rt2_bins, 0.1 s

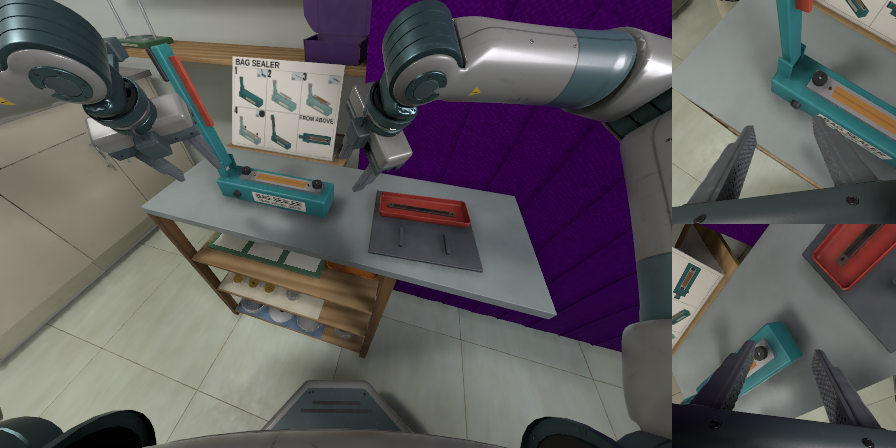R 546 -28 172, 48 21 -85, -77 -37 -52, 68. L 543 305 176, 52 7 -85, 39 -91 16, 67. Base. Camera 133 2 448, 68 1 -73, 1 -100 0

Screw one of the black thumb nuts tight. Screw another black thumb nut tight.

0 128 128 128 128 128 128 114 128 128 128 129 128 128 115 128 128 128
